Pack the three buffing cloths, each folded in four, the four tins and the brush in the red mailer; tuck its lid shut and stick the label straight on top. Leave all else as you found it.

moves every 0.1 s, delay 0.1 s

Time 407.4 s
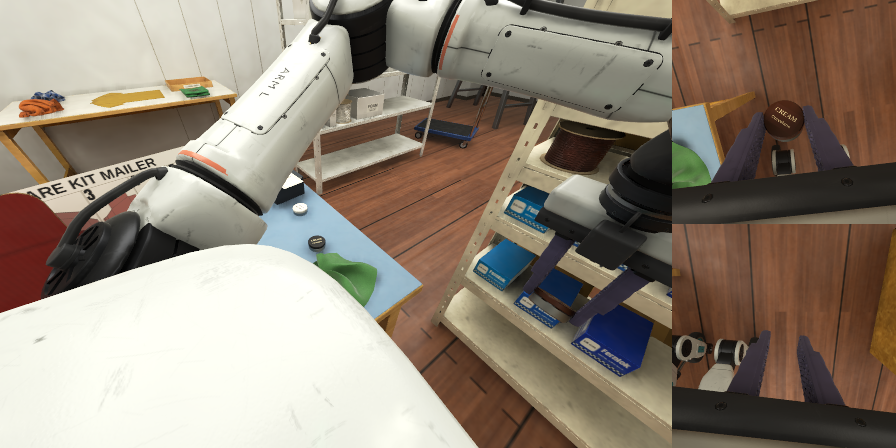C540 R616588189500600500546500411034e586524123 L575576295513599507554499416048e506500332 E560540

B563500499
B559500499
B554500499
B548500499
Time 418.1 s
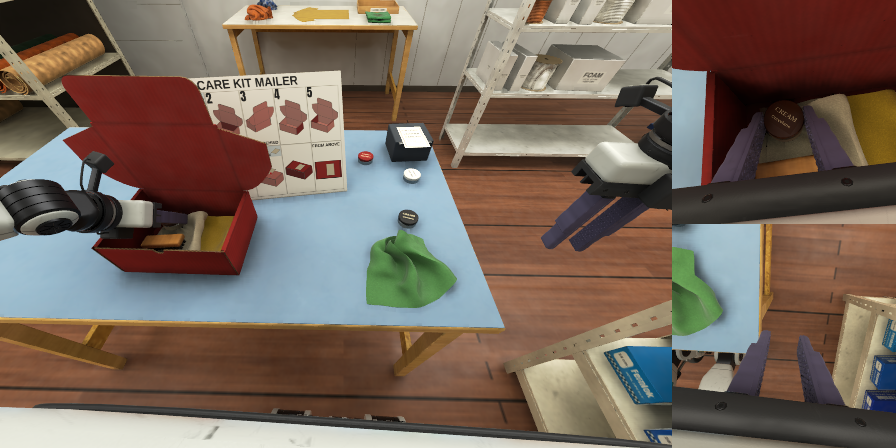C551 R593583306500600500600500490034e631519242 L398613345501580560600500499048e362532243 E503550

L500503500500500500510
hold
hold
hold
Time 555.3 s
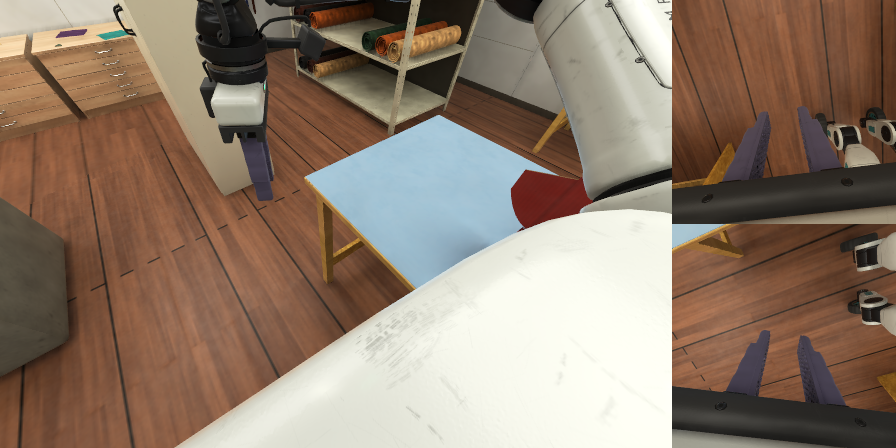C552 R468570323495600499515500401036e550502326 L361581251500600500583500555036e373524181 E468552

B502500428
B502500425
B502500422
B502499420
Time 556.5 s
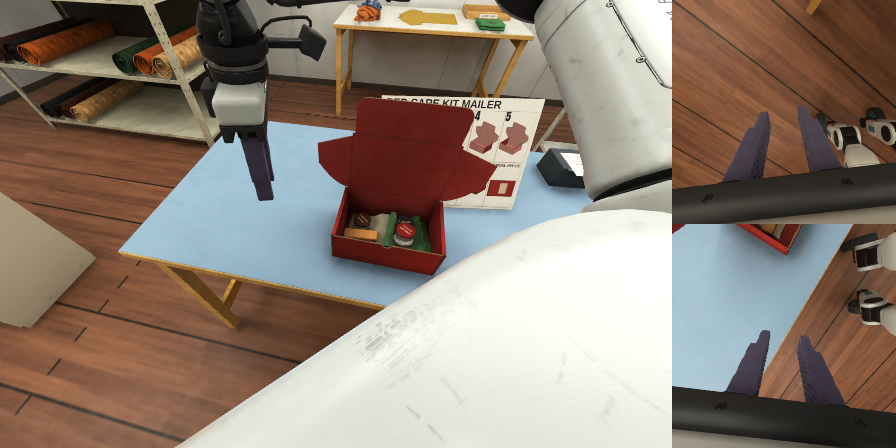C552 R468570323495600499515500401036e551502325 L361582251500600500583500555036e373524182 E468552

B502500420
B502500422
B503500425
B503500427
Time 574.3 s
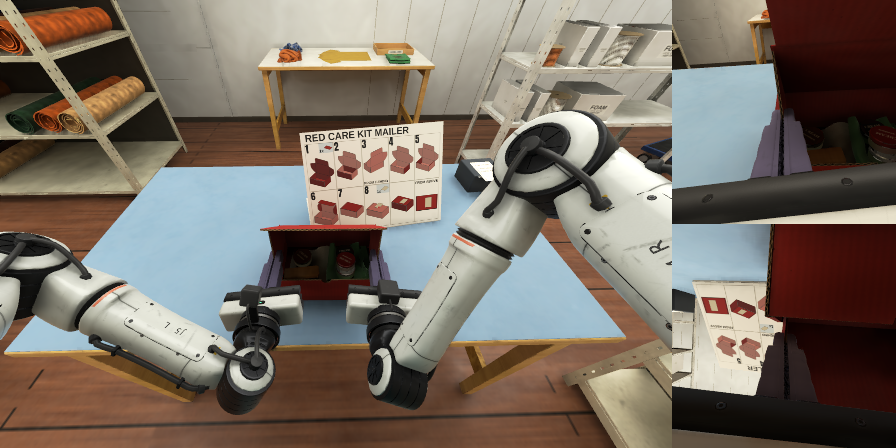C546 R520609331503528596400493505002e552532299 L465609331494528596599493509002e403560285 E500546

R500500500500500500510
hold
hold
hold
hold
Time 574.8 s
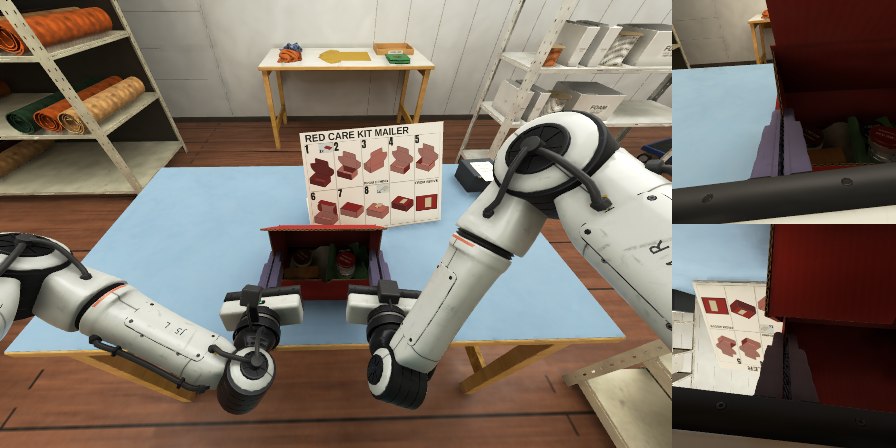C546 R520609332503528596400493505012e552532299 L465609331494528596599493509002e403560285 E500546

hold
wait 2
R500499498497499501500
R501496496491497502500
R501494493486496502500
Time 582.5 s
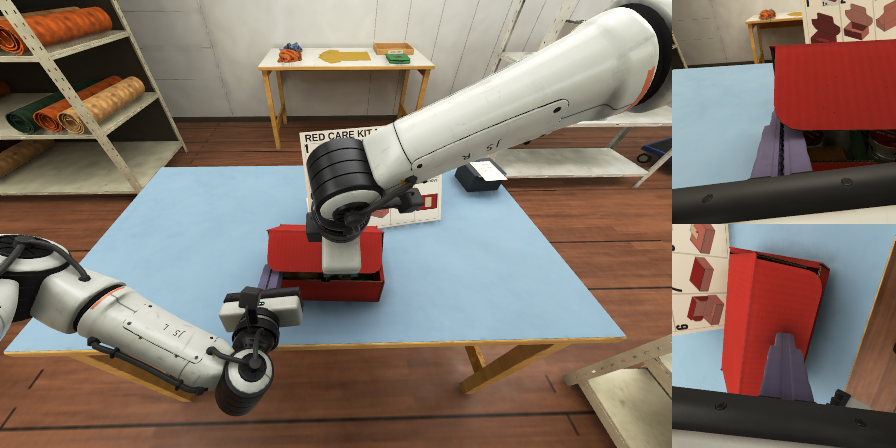C546 R498595319498593538503538407000e567499290 L465610330495527596599493507004e401562284 E500546

R501502501500500500500 L500502488498501501500e495511491
L501501480498503502500e492513488
L500502476498504503500e489514486
L498502477498505503497e487511485
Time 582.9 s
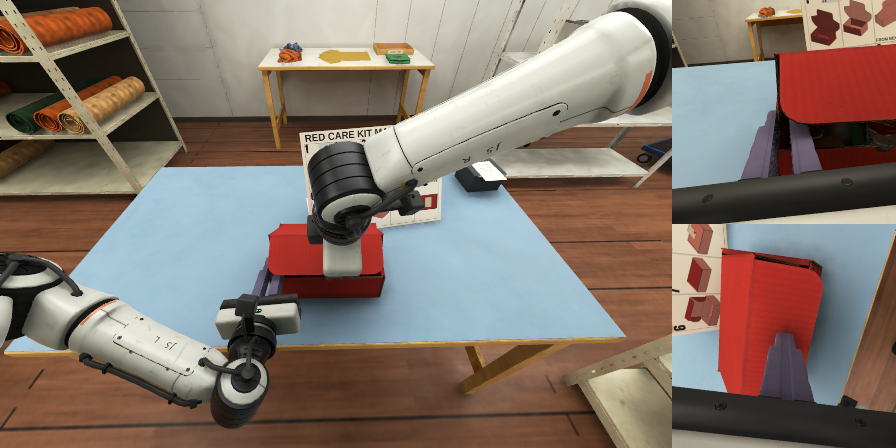C546 R499595319499593538503538407000e567499290 L464611325496529596600495506013e398567279 E500546

L490500486498504502500e478503482
L482499495498504502496e471494478
L477499499498504502500
L476498500498504503500
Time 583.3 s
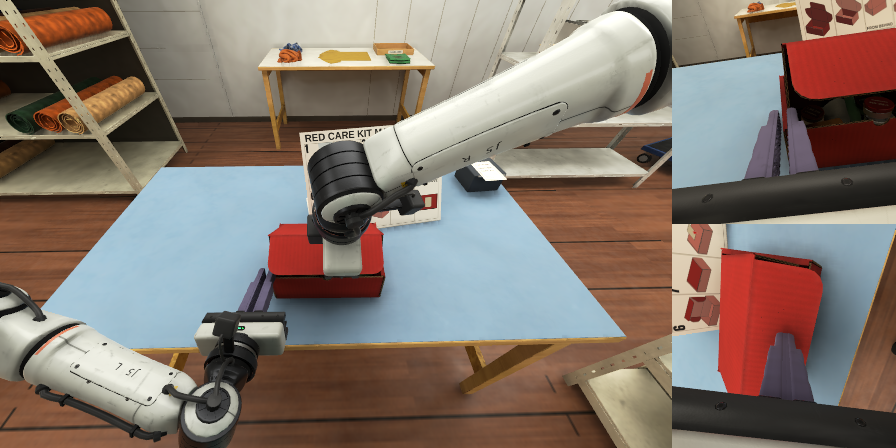C546 R499595319499593537503537407000e567499290 L459611319501532595600499499009e386565270 E500546

L483496502498506503500
L491495506497508504500
L494493512495509506500
L496491516494511507497
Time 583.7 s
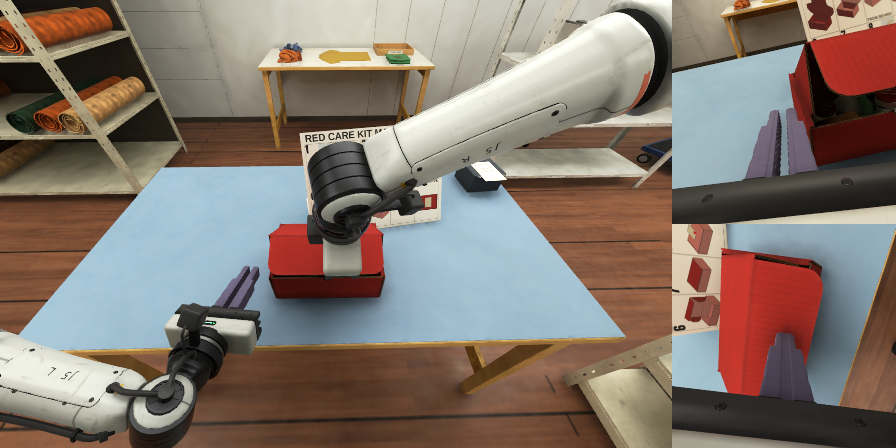C546 R499595319499593537503537407000e567499290 L452609321509536593599505489009e376554264 E500546

L497489518494513508500
L498489519493513508500
L499489519493513508500
L500489517494513508500
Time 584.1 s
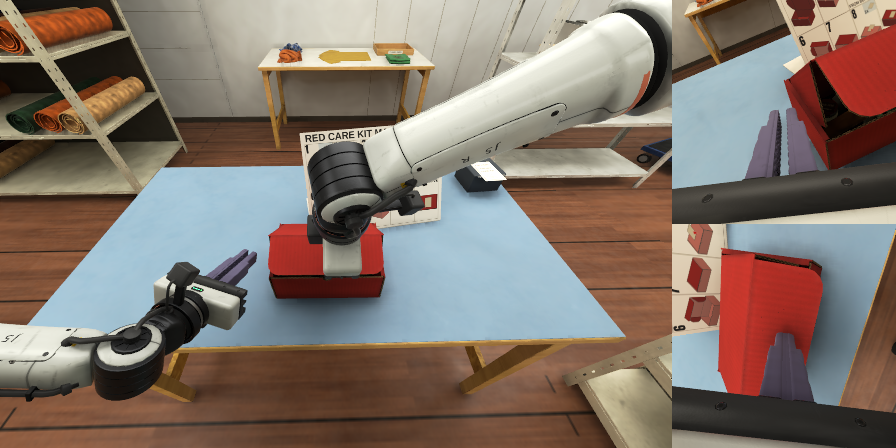C546 R499595319499593537503537407000e567499290 L451604329520547586594514470001e369541257 E500546

L501489513494513507500
L501490511494512507500
L502490510494513508500
L502490510493513508500e500482499
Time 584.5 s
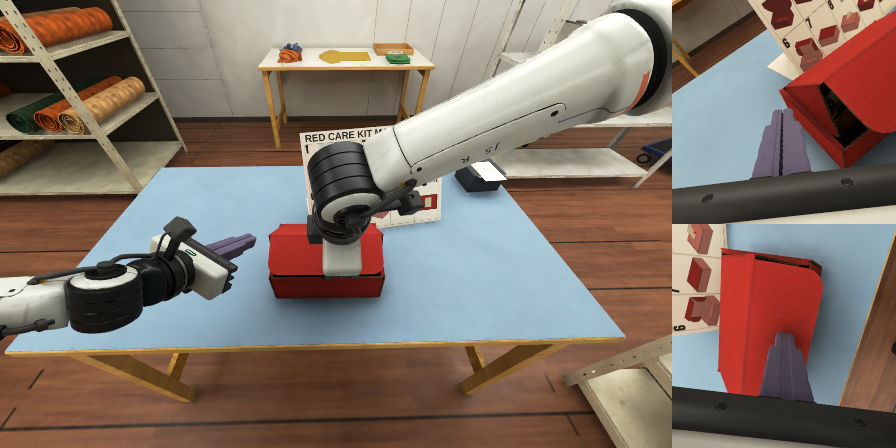C546 R499595319499593537503537407000e567499290 L451599335530557576585521451001e368532254 E500546

L501490509493514508500e503484501
L502489508493514509500e503482504
L501489507493514509500e506481507
L502490507493513508500e507483509
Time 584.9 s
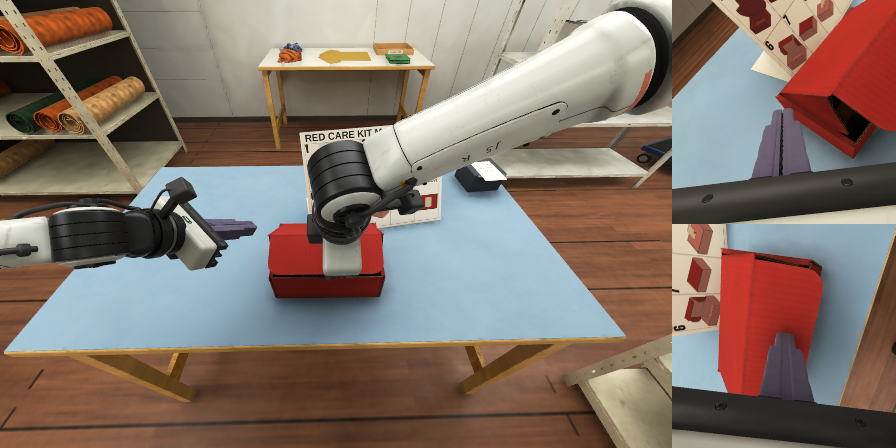C546 R499595319499593537503538407000e567499290 L452594339537568563569525432001e369524255 E500546

L501491506494512507500e507489509
L502491505495512507500
L501493504495510506500
L501494503496508505500
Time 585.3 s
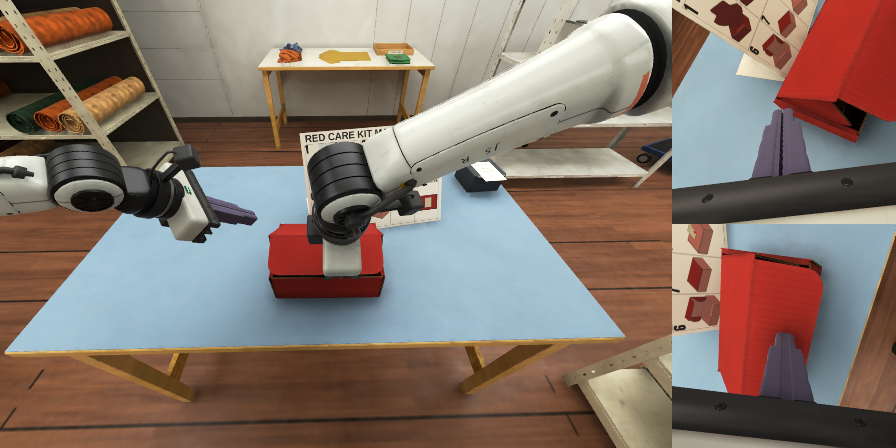C546 R499596319499593537503538407000e567499290 L453590341539577550553525419001e372519259 E500546

L501496502497506504500
L501497501498504502500
hold
hold
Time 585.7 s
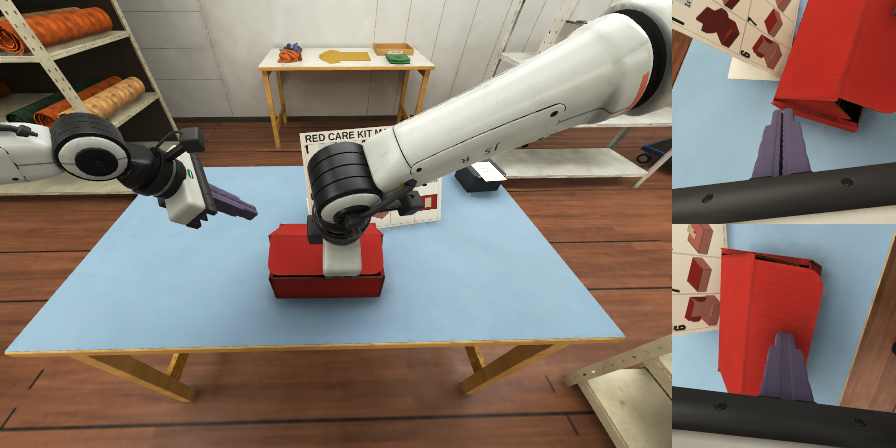C546 R499596319499593537503537407000e567499290 L453588342540581543545524414001e374518261 E500546

hold
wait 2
L499501501
hold
hold
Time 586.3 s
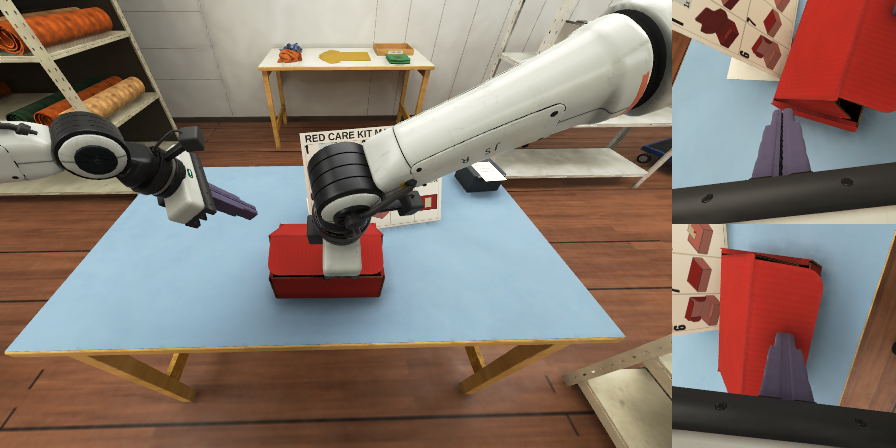C546 R499596319499593537503537407000e567499290 L453588342540581543545524414001e374518261 E500546

hold
L505502505499502502500
L511504511497505504500
L519507517495508506500
L525508522494510508500
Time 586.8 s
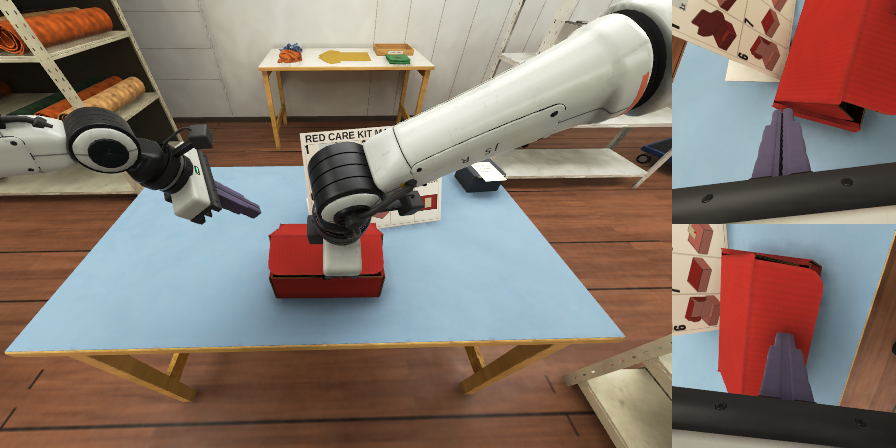C546 R499596319499593537503538407000e567499290 L456590345538584539540523411001e380516269 E500546

L529510524494511508500
L530510524494511508500
L528512521495509507500e543505531
L526513518496508505500e541507526
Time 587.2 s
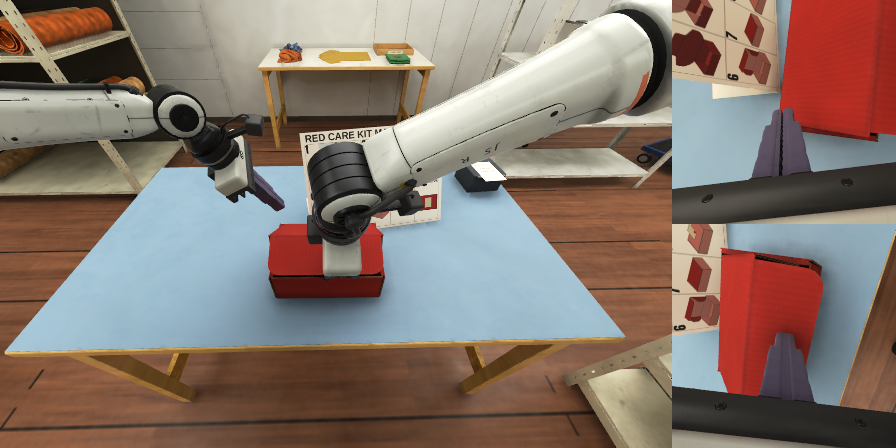C546 R499596319499593537503537407000e567499290 L468594355533591524522517404001e399518286 E500546

L526515517497507505500e541509522
L527518516497506505500e543512520
L527520515497506504500
L525521514498505504500
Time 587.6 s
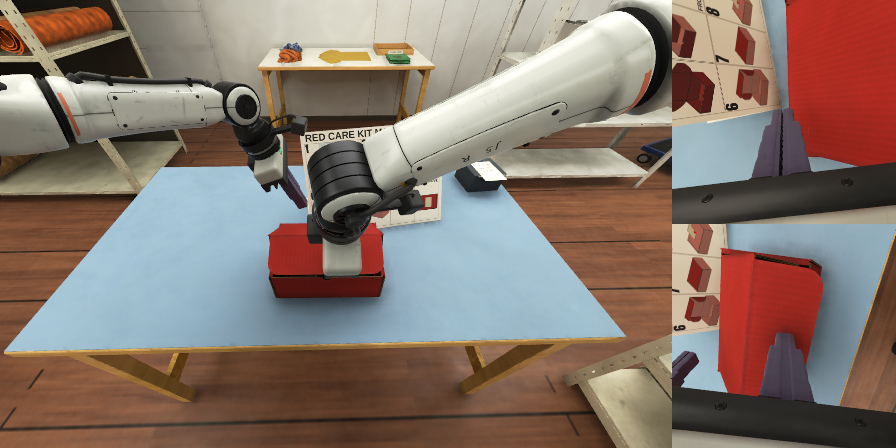C546 R499595319499593537503537407000e567499290 L480601362528595515510512401001e418523295 E500546

L521521511499503503500
L517520508499502502500
L512518505500501501500
L508516502
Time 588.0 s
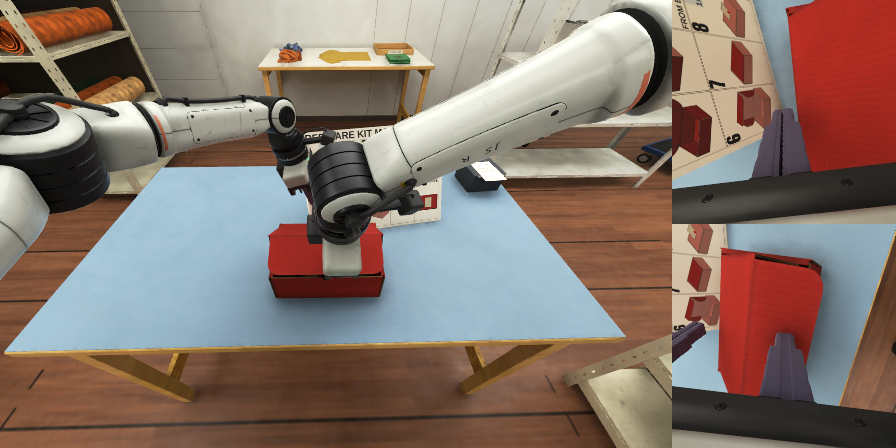C546 R499595319499593537503537407000e567499290 L489610366526596510505509401001e431531298 E500546

L505515501
L504515500
L504514500
L504513499
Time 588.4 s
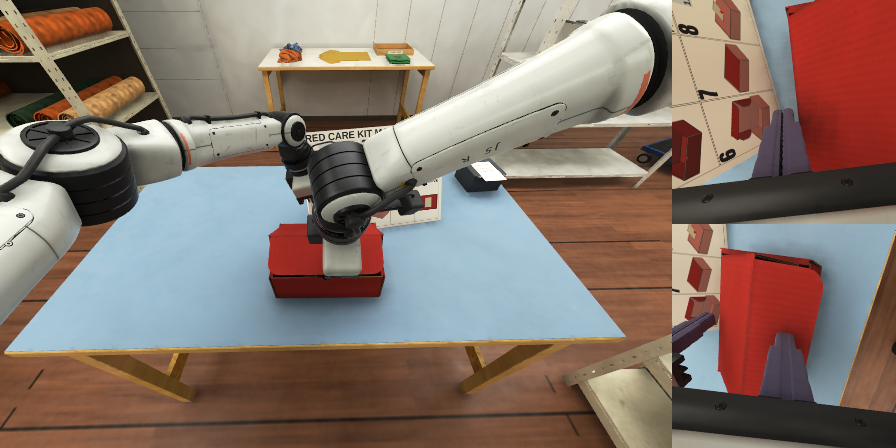C546 R499595319499593537503537407000e567499290 L491616367525596511505510401001e433535298 E500546

L504511498
L503509496
L502506497
Le501497500
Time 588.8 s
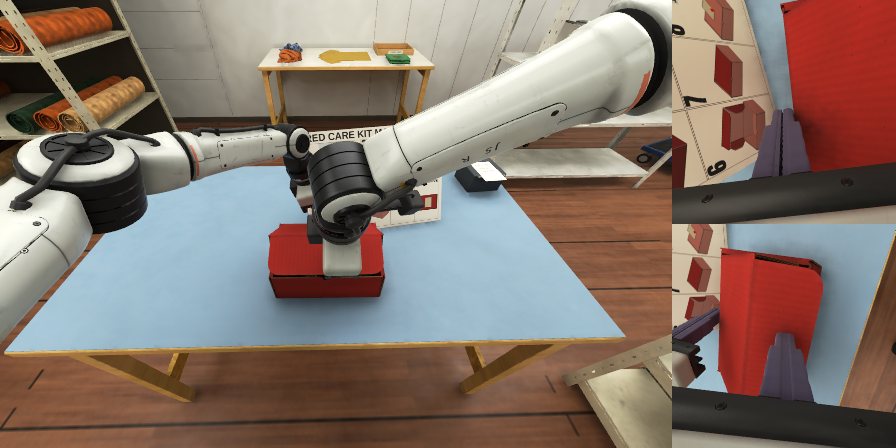C546 R499595319499593537503537407000e567499290 L493620366525596512505511401000e434537298 E500546

hold
L500502498
R500501501
R500502501
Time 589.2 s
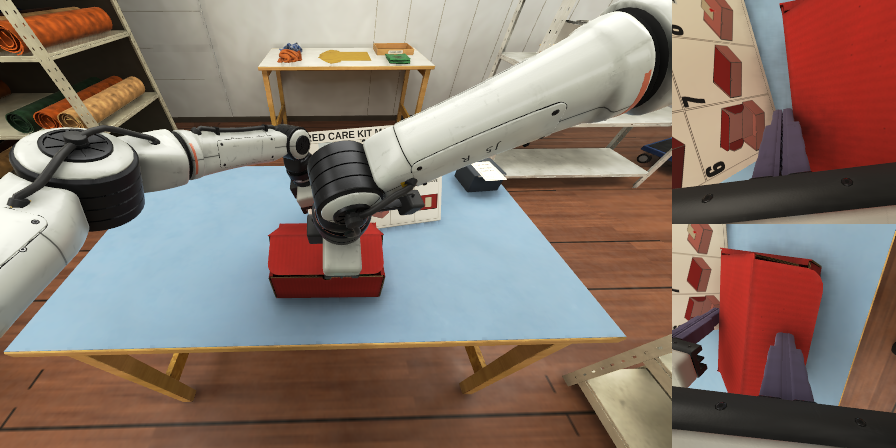C546 R499595319499593537503537407000e567499290 L493620366526596512505511401000e434536298 E500546

R500503502
R499505502
R499506503
R499507504
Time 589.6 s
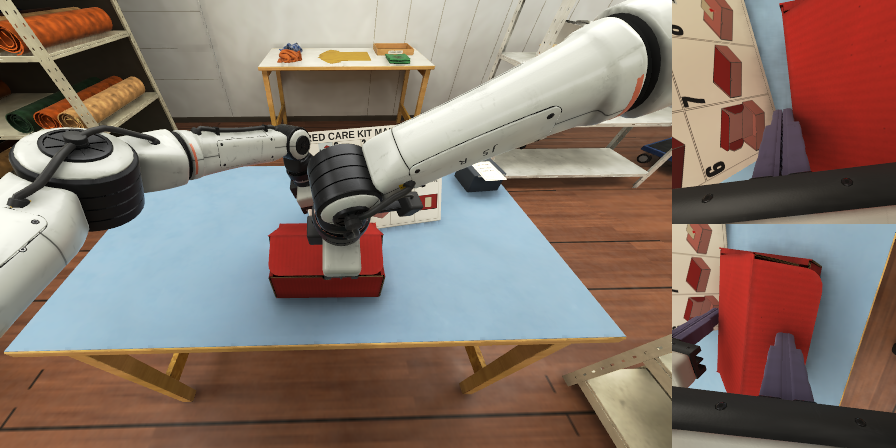C546 R499597319499593537503537407000e566500291 L493620366525596512505511401000e434536299 E500546

R499506504
R499505504
R499505504
R499506504
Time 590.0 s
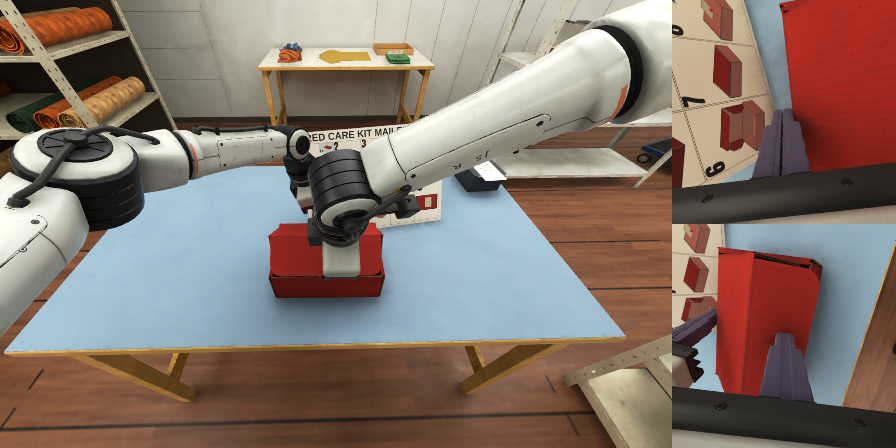C546 R499598320499593537503537407000e566501292 L493620366525596512505511401000e434536299 E500546

R499506505
R499506505
R499505505501500500500
R499505505
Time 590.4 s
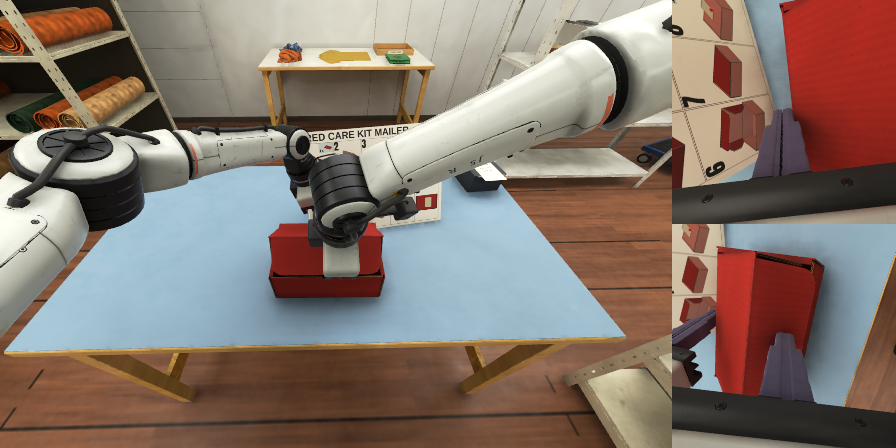C546 R499600321499593538503538407000e566502292 L493620366525596512505511401000e434536299 E500546

R499505505502500500500
R499506505
R499506504
R499506504501500501500
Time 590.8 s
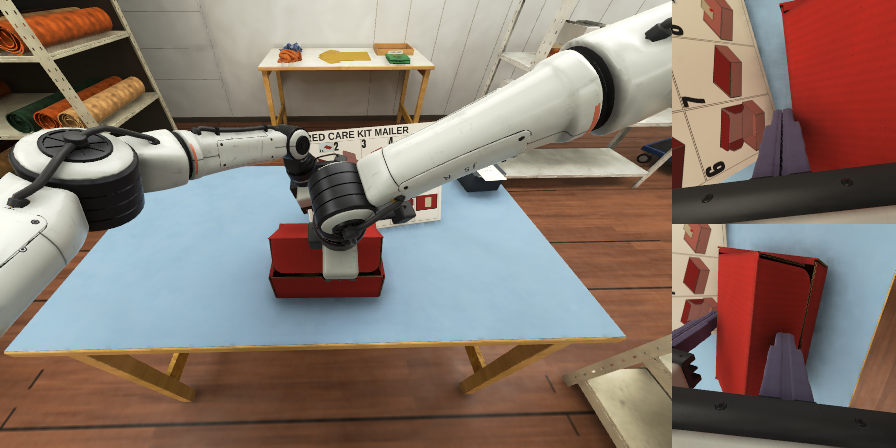C546 R499602322499592539503539408000e565503293 L493620366525596512505511401000e434536299 E500546

R499505503502500501500
hold
hold
R499502502
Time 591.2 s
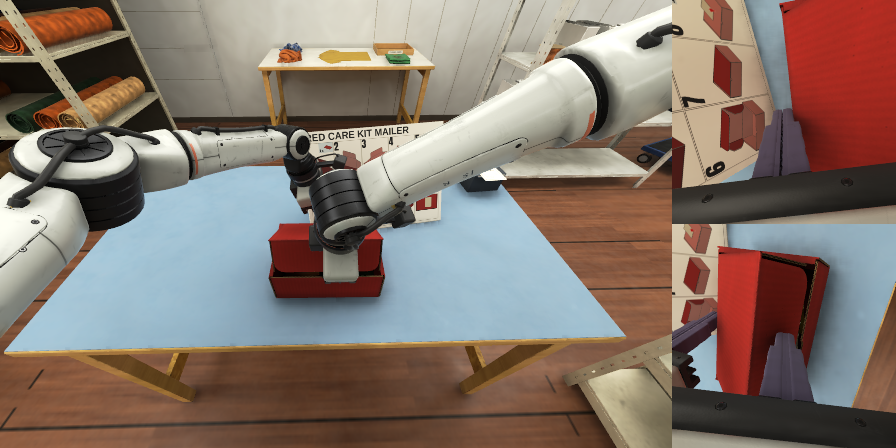C546 R499603323499591540502540409000e565504293 L493620366525596512505511401000e434536299 E500546

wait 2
R499504502
R499506502501499500500
R499507502
R499508502501500500500
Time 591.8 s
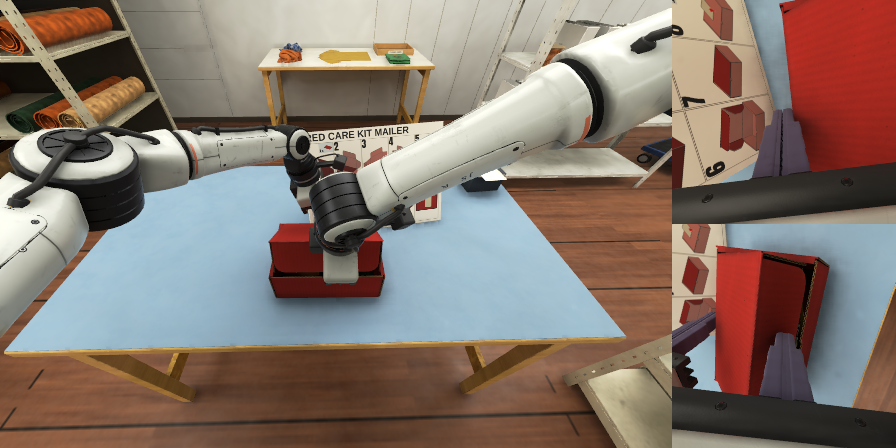C546 R499604323499591541503541409000e564505293 L493620366525596512505511401000e434536299 E500546

R499507501
R499507501501500500500
R499507500
R499507500501500500500
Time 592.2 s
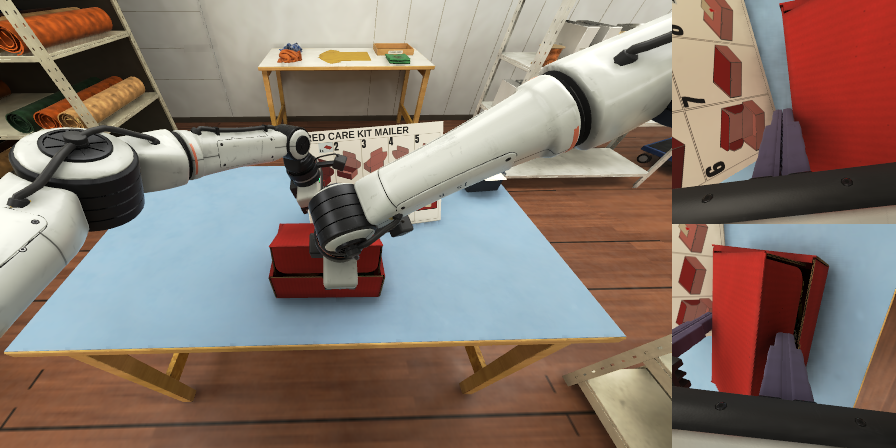C546 R499607322499591542503542409000e563506294 L493620366525596512505511401000e434536299 E500546

R499507500502500500500e495501501
R499507500e495501501
R499507499e497502501
R499507499
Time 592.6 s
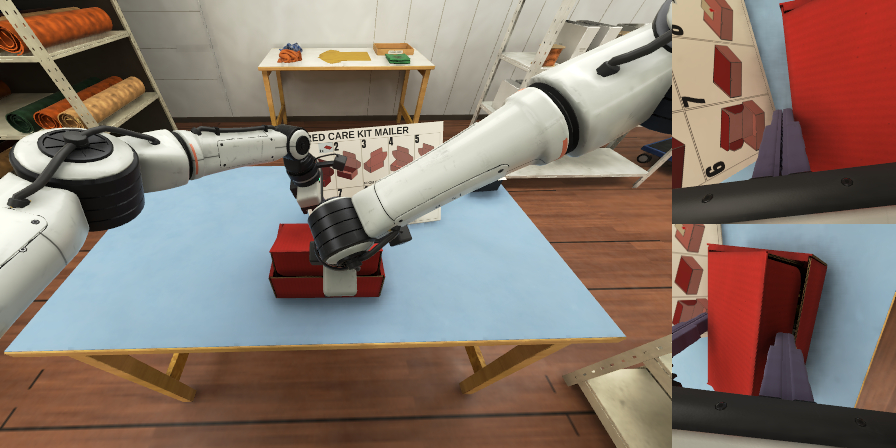C546 R499610322499590543502543410000e561507294 L493621366525596512505511401000e434536299 E500546

R499508499
R499508500
R499507500
R499505500
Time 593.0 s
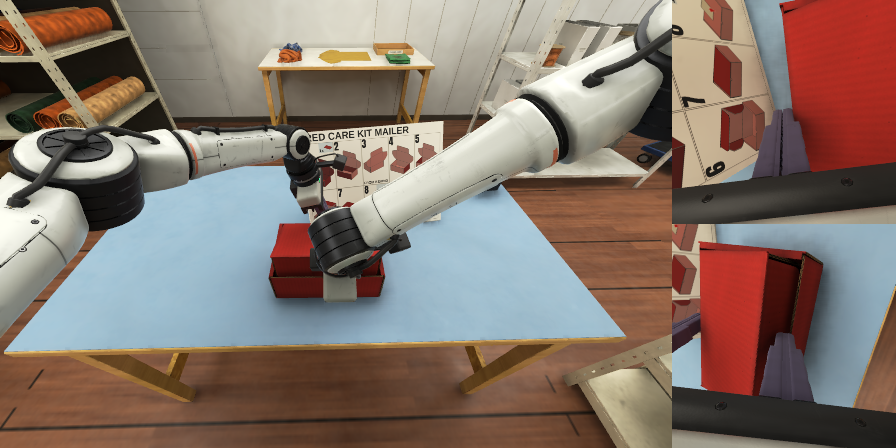C546 R499613321499590543502543410000e560508295 L493620366525596512505511401000e434536298 E500546

hold
hold
hold
R499501501 L499491500
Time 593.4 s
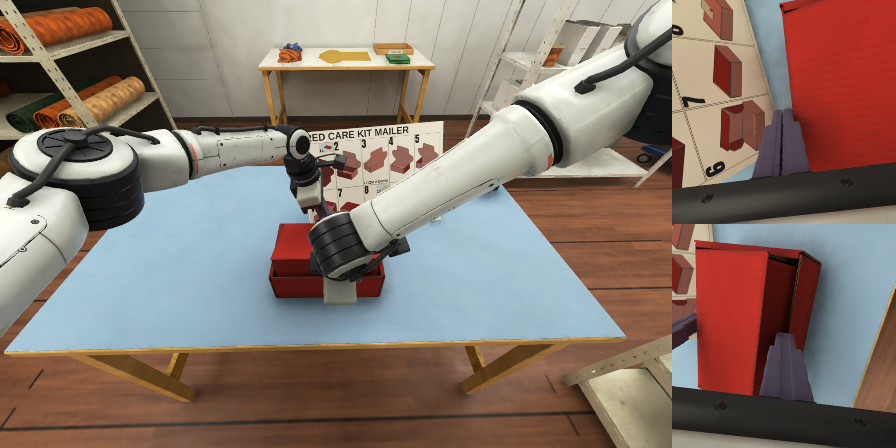C546 R499613320499590543503543410000e560509295 L493620366525596512505511401000e434536298 E500546

R499501500 L498480501
L498472500499500500500
L497472496
L495476488497501502500
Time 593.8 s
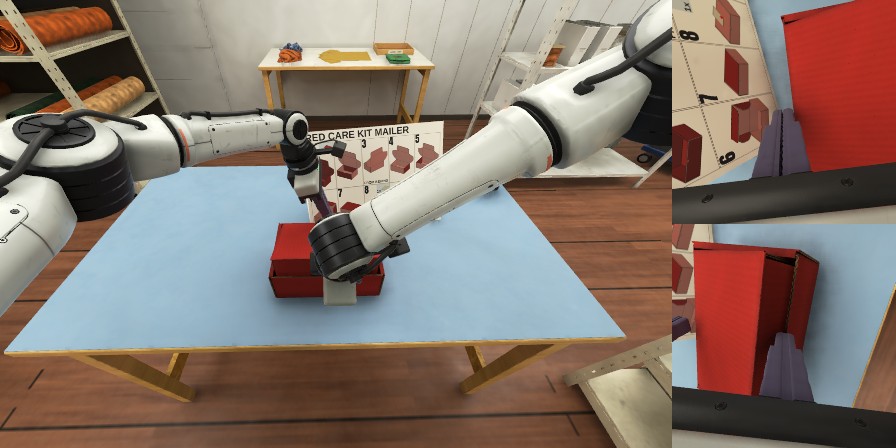C546 R499614320499590543503543410000e560509295 L492610365525596511505510401001e432530298 E500546

L494480480496501503500
L494484476495500502500e488481497
L494488474495500502500
L494491473495501503500
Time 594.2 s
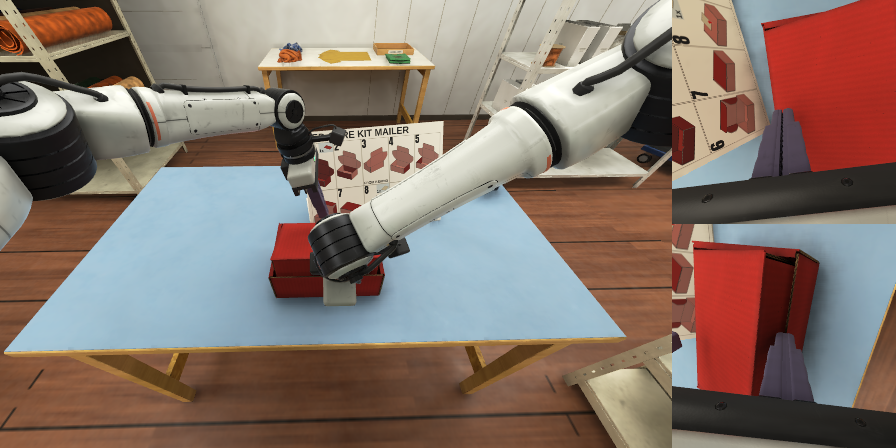C546 R498614320499590543503543410000e560509295 L489603355522597505504504400001e426522297 E500546

L494492471495501503500
L494493471496500502500
L495495471496500502500
L497498473e491490496
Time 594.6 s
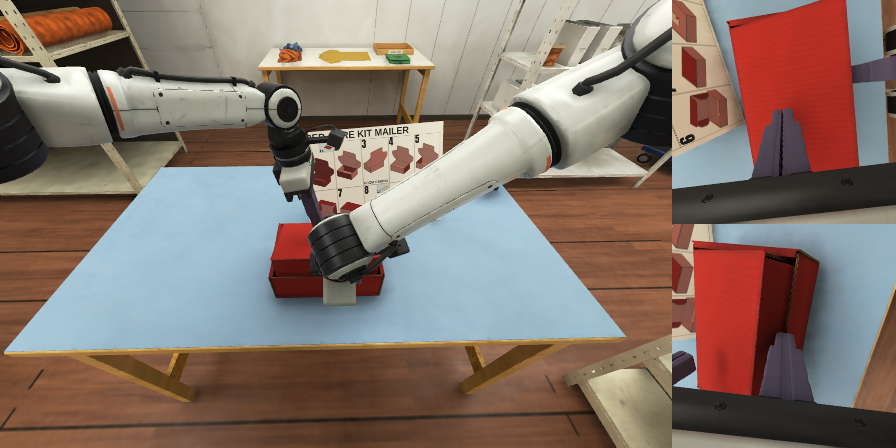C546 R499614320499590543503543410000e560509295 L487600343518598499503499400001e420518294 E500546

R500500500 L500501476498501501500e493491496
L505509480e498498499
L510515484e503504502
L507512491499500500500e503504502
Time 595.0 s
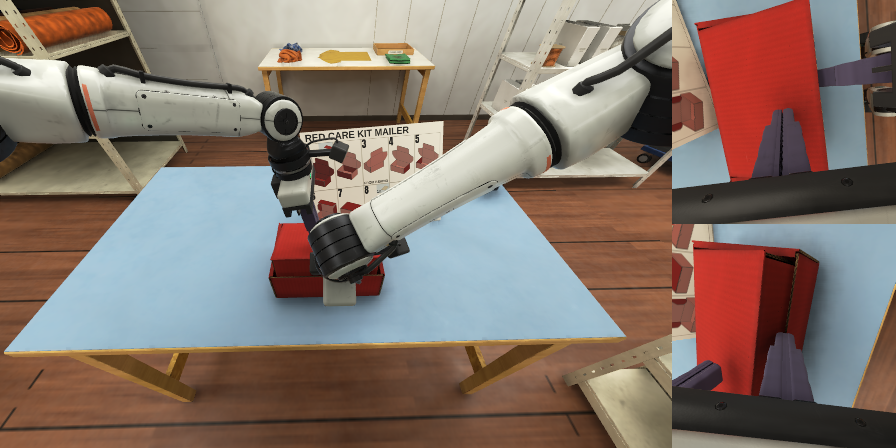C546 R498614320499590543503543410000e560509295 L489604334517598498503497400001e418516294 E500546

L502504497
hold
hold
R501500497502500500500 L500501500
R501499494503500501500 L500502500
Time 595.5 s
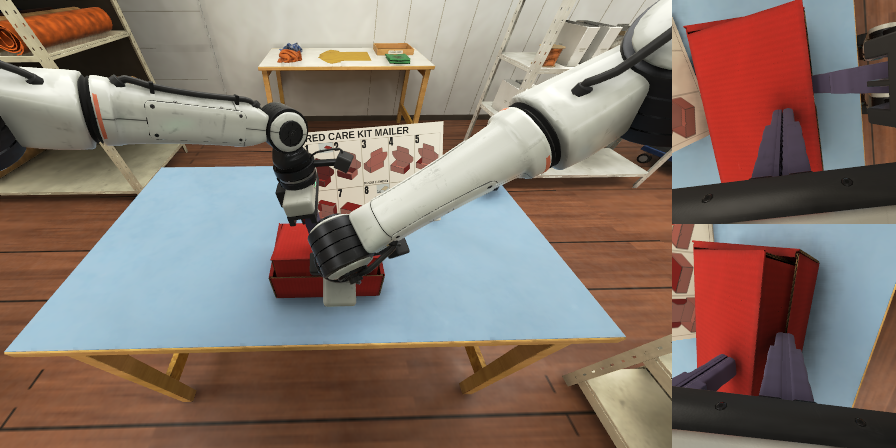C546 R498614320499590544502544410000e560509295 L489605333517598497503496400001e419517294 E500546

R502499493503500501500 L500503499
R503499493503500500500 L500504499
R504499492504501500500 L500506498
R504499493504501501500 L500506498
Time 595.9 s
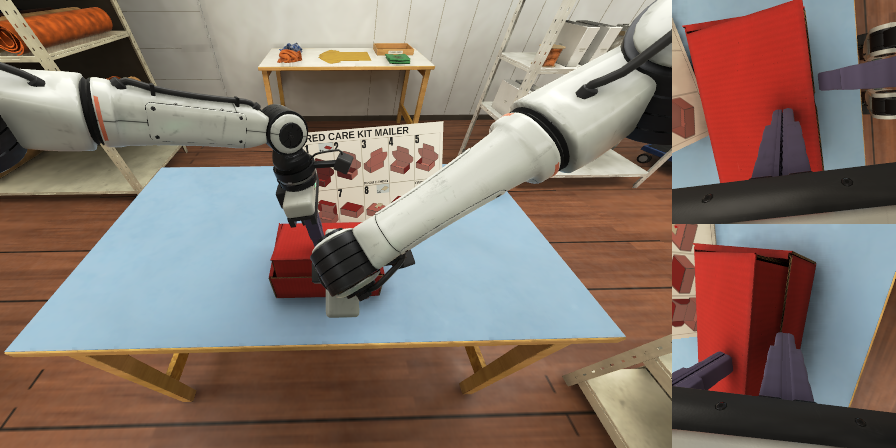C546 R499613317498588548502548412000e559508295 L489606333517598497503497400001e419517294 E500546

R504499494504501501500 L500506498
R505499494504502501500 L500506498
R505499493504502501500 L500506499
R505498493504502501500 L500506499
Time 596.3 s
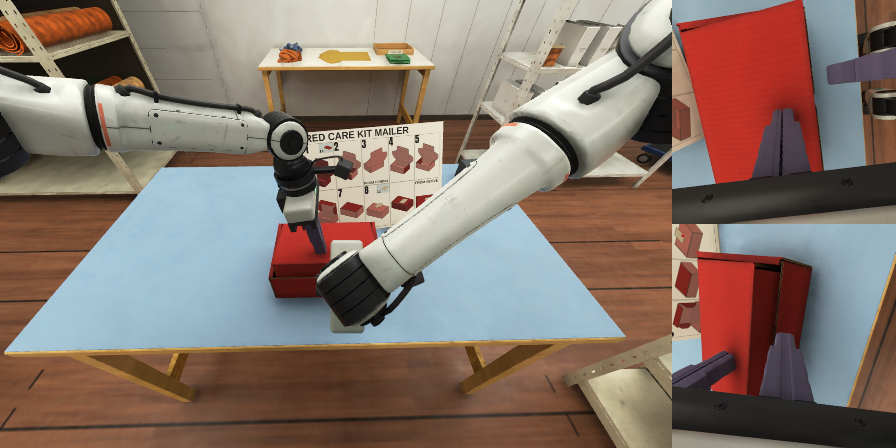C546 R501613314498584554499554416000e559509295 L489608332517598497503497400001e418518294 E500546

R505498494505502501500 L500507499
R505498494505502501500 L500507499
R504499494504501501500e493499499 L500507499
R504499495504501501500 L500506499
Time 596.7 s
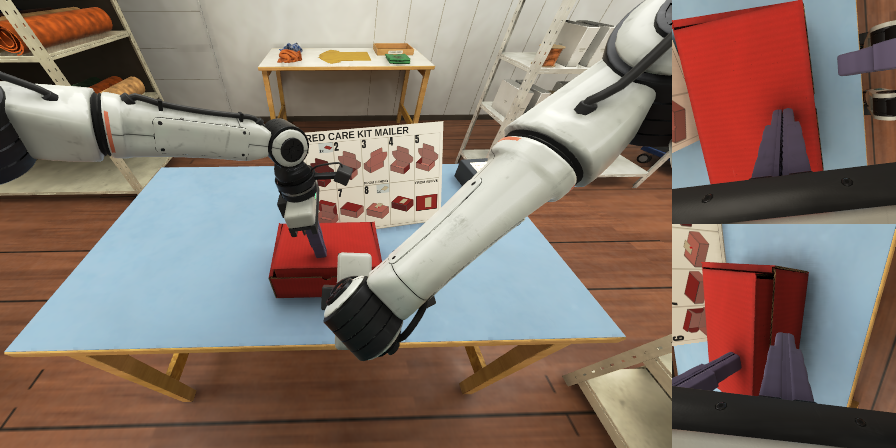C546 R504612311498580560496560420000e557509295 L489611331517598497503496400001e418520294 E500546

R503498496503501500500 L500506496
R503498496503501500500 L500507493
R503499496503501501500 L500507491
R503499497 L500506491e499497499
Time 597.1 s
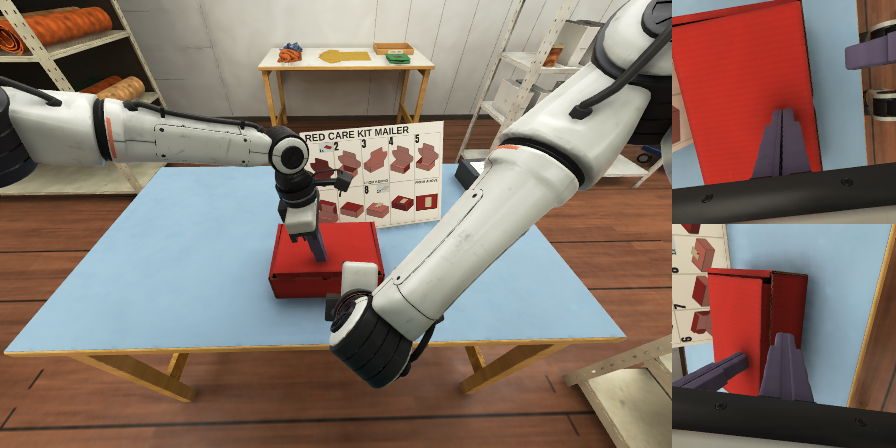C546 R505611309498577564494564423000e555509295 L489613329517598497503497400001e418520294 E500546

R502499498501500500500 L500505492
R501499499502500500500 L501503494
R501500499
L500501499
